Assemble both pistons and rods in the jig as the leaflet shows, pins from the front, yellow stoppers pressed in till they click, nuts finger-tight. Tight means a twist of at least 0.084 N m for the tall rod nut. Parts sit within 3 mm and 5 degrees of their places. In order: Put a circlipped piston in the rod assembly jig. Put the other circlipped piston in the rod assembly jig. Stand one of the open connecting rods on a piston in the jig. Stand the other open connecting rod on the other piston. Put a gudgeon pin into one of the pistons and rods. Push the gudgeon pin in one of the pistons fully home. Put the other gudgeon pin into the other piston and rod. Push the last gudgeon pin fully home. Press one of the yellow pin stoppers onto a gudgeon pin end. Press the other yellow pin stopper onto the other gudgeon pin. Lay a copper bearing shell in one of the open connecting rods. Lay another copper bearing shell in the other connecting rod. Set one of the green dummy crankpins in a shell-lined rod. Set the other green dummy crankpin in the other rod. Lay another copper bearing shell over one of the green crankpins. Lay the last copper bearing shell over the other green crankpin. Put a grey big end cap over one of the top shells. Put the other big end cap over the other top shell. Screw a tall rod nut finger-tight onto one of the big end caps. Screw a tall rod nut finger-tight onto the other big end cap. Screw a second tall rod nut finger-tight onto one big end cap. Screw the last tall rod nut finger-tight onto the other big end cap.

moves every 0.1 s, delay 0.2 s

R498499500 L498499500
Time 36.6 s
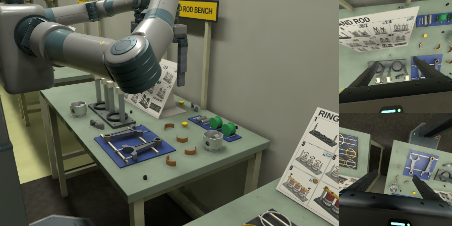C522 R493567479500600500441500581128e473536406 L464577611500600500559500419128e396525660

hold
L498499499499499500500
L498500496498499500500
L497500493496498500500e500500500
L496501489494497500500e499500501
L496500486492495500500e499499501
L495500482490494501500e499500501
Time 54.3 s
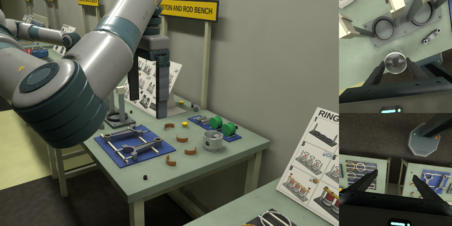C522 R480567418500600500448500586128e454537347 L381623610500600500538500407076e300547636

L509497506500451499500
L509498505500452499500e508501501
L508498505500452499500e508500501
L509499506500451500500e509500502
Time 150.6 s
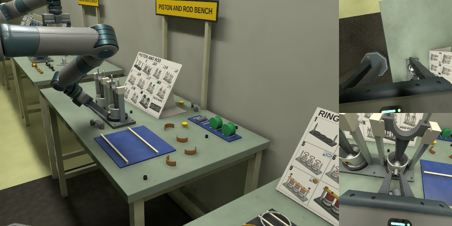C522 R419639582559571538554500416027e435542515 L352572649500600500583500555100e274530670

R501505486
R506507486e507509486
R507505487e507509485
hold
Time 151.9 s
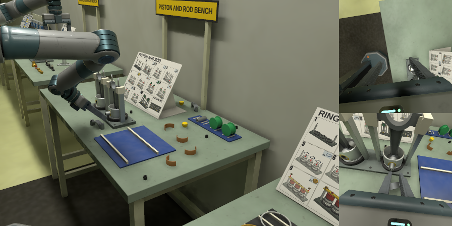C522 R420641576559571538554500416027e437545510 L352572649500600500583500555100e274530670

R506499503
R506499503
R506498503
R507498503
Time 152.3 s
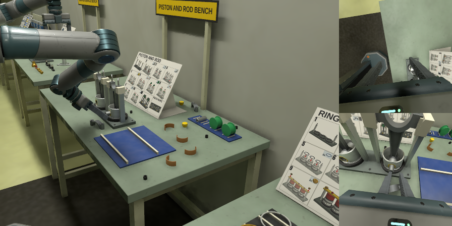C522 R421641577559571538554500416027e437545510 L352572649500600500583500555100e274530670

R507499503
R507499503
R506499503
R506499503
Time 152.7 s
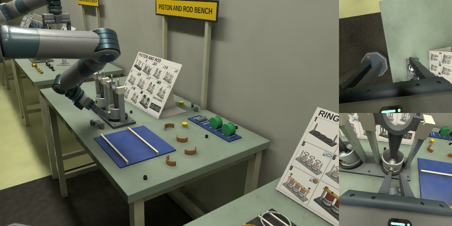C522 R424641579559571538554500416027e438544509 L352572649500600500583500555100e274530670

R506499503
R507499503
R507499503
R507499503
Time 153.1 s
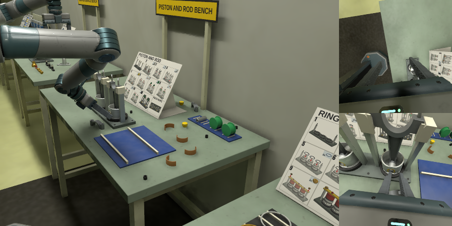C522 R426641580559571538554500416027e438544509 L352572649500600500583500555100e274530670

R505499502
hold
hold
hold
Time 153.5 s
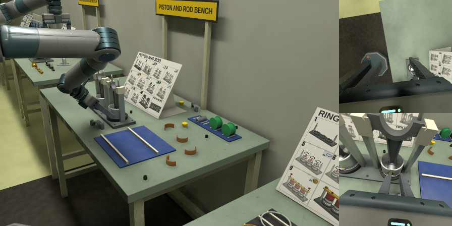C522 R427641581559571538554500416027e438543509 L352572649500600500583500555100e274530670

hold
R493498494
R485495488
R477491477
R475486466
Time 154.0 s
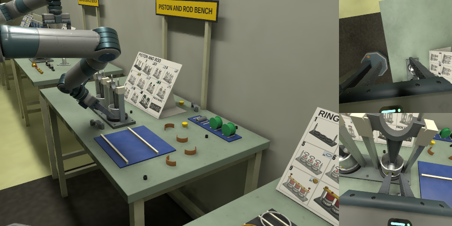C522 R426641580559571538554500416027e438543509 L352572649500600500583500555100e274530670

R480480452500499500500
R490474442e517496458
R508467437500499500500e522487439
R526463442500499500500e525484419
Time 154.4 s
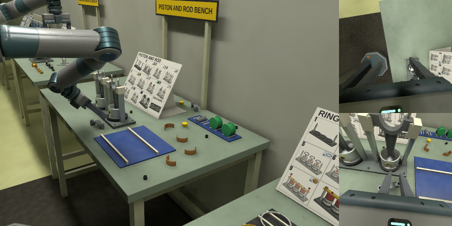C522 R420637571559571539555500416027e439543507 L352572649500600500583500555100e274530670

R546462460500498499500e522476415
R560464483e515468426
R568467506500498499500e508463446
R572470523500498499500e503463466
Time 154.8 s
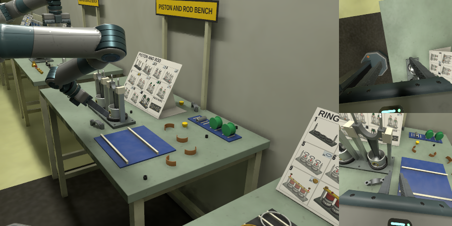C522 R428626555558571539556500417027e447538486 L352572649500600500583500555100e274530670

R571473533501498500500e500468481
R571475538501498500500e498472495
R567476539501498500500
R564478538
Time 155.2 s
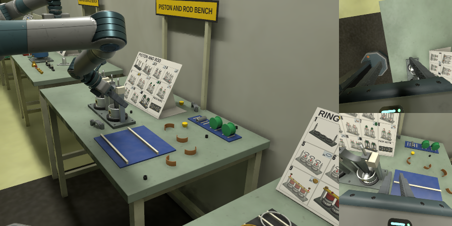C522 R452617563557571541558500418027e449525472 L352572649500600500583500555100e274530670

R557480535501498500500
R551482531
R543485526
R537487522501499499500
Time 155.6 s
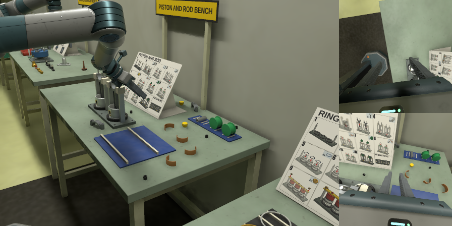C522 R471611575557571542559500420027e448520475 L352572649500600500583500555100e274530670

R529490517
R522492513
hold
R507496503
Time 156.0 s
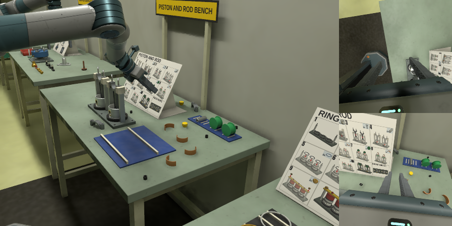C522 R481608582557571543560500420027e447519478 L352572649500600500583500555100e274530670

R502498500
hold
hold
hold
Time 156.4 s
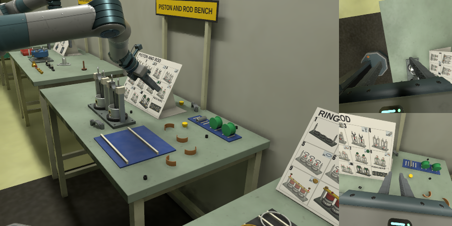C522 R483607583557570543560500420027e447518479 L352572649500600500583500555100e274530670

B505497500
B515491500
B526485499
B536479499
B543475499
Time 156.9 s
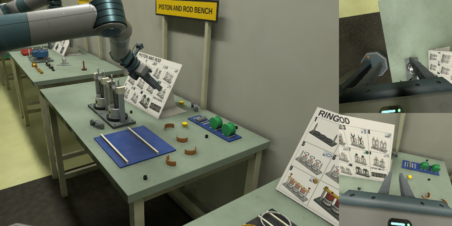C522 R488606583557570543560500420027e453519479 L357572649501600500583500555100e280530670

B548472499
B549472498
B547472499
B543475499
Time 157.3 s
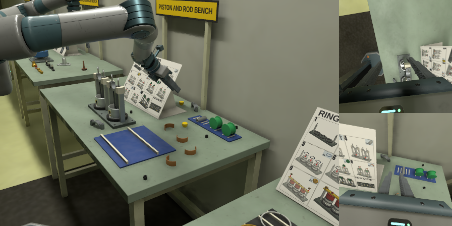C522 R509608583557570542560500420027e469519479 L379572650500600500584500555100e297530671

B537478499
R498498499500500500500 B528484499
R498498499 B518489499
hold
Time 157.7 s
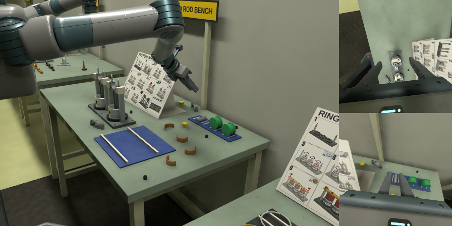C522 R531608582557571542560500420027e493518479 L400572650500600500584500554100e321530671

hold
hold
hold
hold
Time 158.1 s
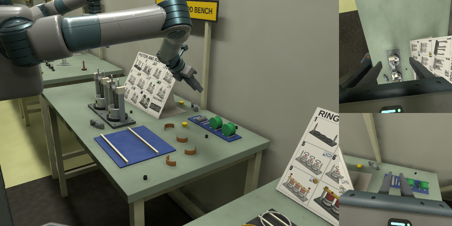C522 R532607582557570542559500420027e495518478 L401572650500600500584500554100e323530671

hold
hold
hold
hold
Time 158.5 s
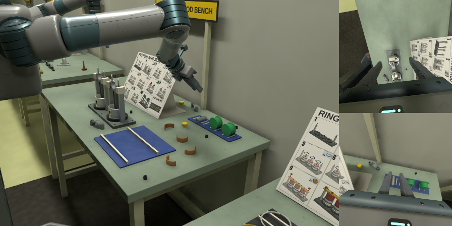C522 R533608582557571542559500420027e495519479 L402572650500600500584500554100e324530671

hold
hold
hold
hold
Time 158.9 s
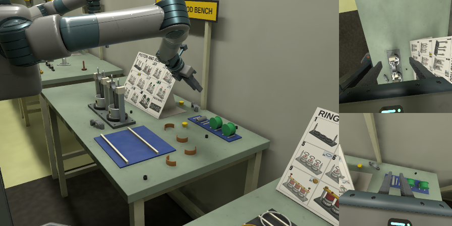C522 R532607582557570542559500420027e495518479 L402572650500600500584500554100e324530671

hold
R499506498
R499514498
R499526498
R499534498
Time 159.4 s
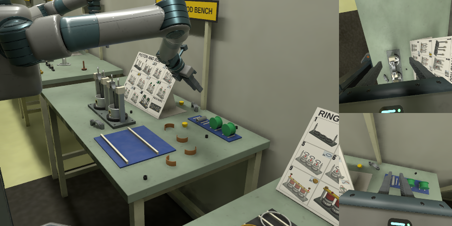C522 R532608582557570542559500420027e495520479 L402572650500600500584500554100e324530671

R498540498
R498541498
R498539498
R498534498
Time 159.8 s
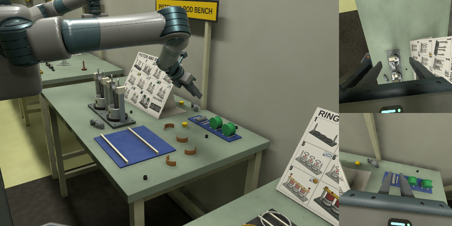C522 R532617582557571542559500420027e496525480 L402572650500600500584500554100e324530671

R499527498
R499521498
R499514498
hold
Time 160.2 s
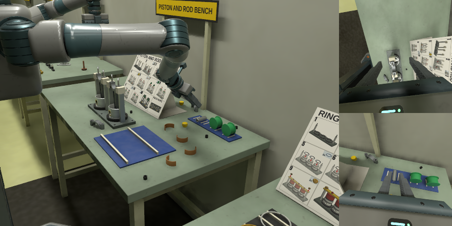C522 R532628582557571542559500420027e496534482 L402572650500600500584500554100e324530671

hold
hold
hold
hold
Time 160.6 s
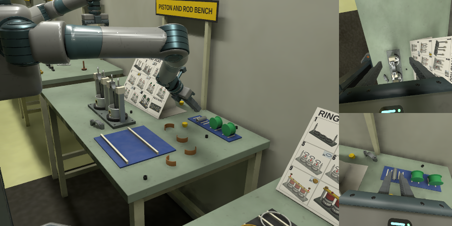C522 R532632582557570542559500420027e496537482 L402572650500600500584500554100e324530671

hold
R500500499500500500515
R500502499
R500504500
R501506500
R501507500
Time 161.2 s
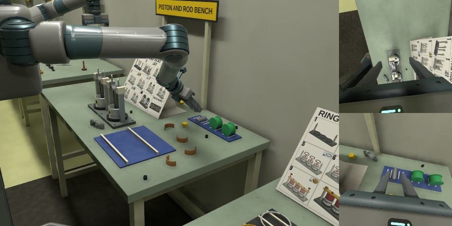C522 R532632582557571542559500420042e496537482 L402572650500600500584500554100e324530671

R501507500
R501507500
R501507500
R501507500
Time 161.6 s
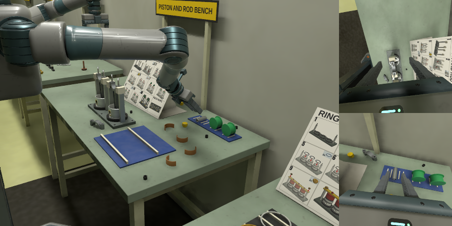C522 R532635582557571542560500420042e496539483 L402572650500600500584500554100e324530671

R501507500
R501507500
R501506500
R501506500
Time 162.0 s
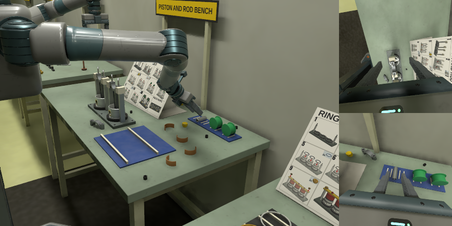C522 R533637583557571542559500420042e495541484 L402572650500600500584500554100e324530671

R501506500
R501507499500499500500
R501508499
R501508499
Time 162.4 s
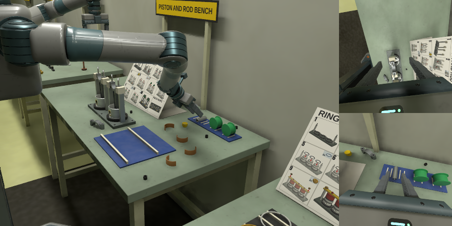C522 R533639583557571542560500420042e495543484 L402572650500600500584500554100e324530671

R501507500
R501506500
R501506500
R501507500
